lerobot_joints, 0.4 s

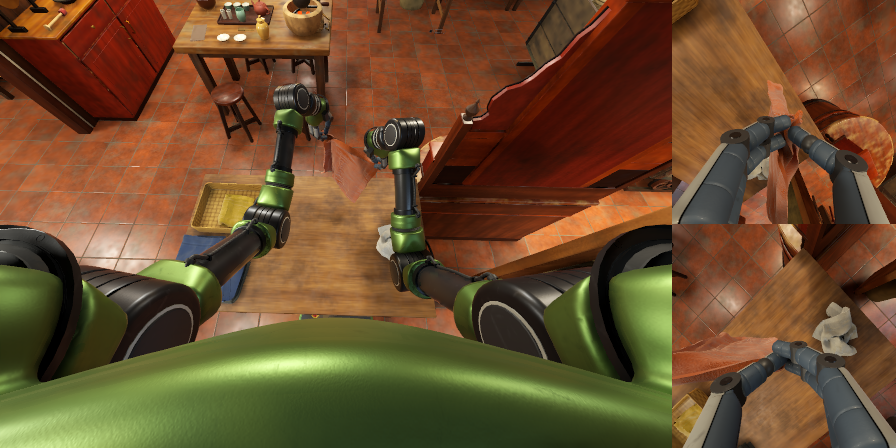R joints -8 16 113 17 -88 139, 605 -141 1193, 22 -15 -97, -65 -76 -3, 0, tips 0 -5 144, 12 -3 143, -12 6 146. L joints -11 34 82 24 -70 151, 732 46 1192, 17 -12 -98, 74 -64 20, 0, tips 0 13 144, 12 -1 146, -12 -3 146. Torso joints 827. Base. Head 0 66. Camera 95 0 1810, 41 0 -91, 0 -100 0
{"right_j1.pos": -7.9, "right_j2.pos": 16.3, "right_j3.pos": 113.0, "right_j4.pos": 17.1, "right_j5.pos": -88.2, "right_j6.pos": 138.8, "right_grip.pos": 0, "right_thumb_x.pos": 0.0, "right_thumb_y.pos": -4.8, "right_thumb_z.pos": 143.6, "right_index_x.pos": 11.5, "right_index_y.pos": -3.5, "right_index_z.pos": 143.4, "right_middle_x.pos": -11.5, "right_middle_y.pos": 6.3, "right_middle_z.pos": 146.0, "left_j1.pos": -10.5, "left_j2.pos": 34.4, "left_j3.pos": 81.8, "left_j4.pos": 23.9, "left_j5.pos": -69.7, "left_j6.pos": 150.7, "left_grip.pos": 0, "left_thumb_x.pos": 0.0, "left_thumb_y.pos": 12.7, "left_thumb_z.pos": 143.7, "left_index_x.pos": 11.5, "left_index_y.pos": -1.2, "left_index_z.pos": 146.1, "left_middle_x.pos": -11.5, "left_middle_y.pos": -3.4, "left_middle_z.pos": 146.0, "t1.pos": 827.4, "forward.pos": 0.0, "left.pos": 0.0, "turn_left.pos": 0.0, "pan.pos": 0.0, "tilt.pos": 65.8}

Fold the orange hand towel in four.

{"right_j1.pos": -7.3, "right_j2.pos": 14.8, "right_j3.pos": 113.4, "right_j4.pos": 17.8, "right_j5.pos": -87.4, "right_j6.pos": 137.6, "right_grip.pos": 0, "right_thumb_x.pos": 0.0, "right_thumb_y.pos": 24.4, "right_thumb_z.pos": 123.2, "right_index_x.pos": 11.5, "right_index_y.pos": -22.0, "right_index_z.pos": 131.6, "right_middle_x.pos": -11.5, "right_middle_y.pos": -19.3, "right_middle_z.pos": 131.8, "left_j1.pos": -9.7, "left_j2.pos": 34.1, "left_j3.pos": 80.5, "left_j4.pos": 24.7, "left_j5.pos": -68.6, "left_j6.pos": 149.4, "left_grip.pos": 0, "left_thumb_x.pos": 0.0, "left_thumb_y.pos": -17.3, "left_thumb_z.pos": 125.5, "left_index_x.pos": 11.5, "left_index_y.pos": 23.7, "left_index_z.pos": 130.1, "left_middle_x.pos": -11.5, "left_middle_y.pos": 21.2, "left_middle_z.pos": 130.9, "t1.pos": 827.5, "forward.pos": 0.0, "left.pos": 0.0, "turn_left.pos": 0.0, "pan.pos": 0.1, "tilt.pos": 65.8}
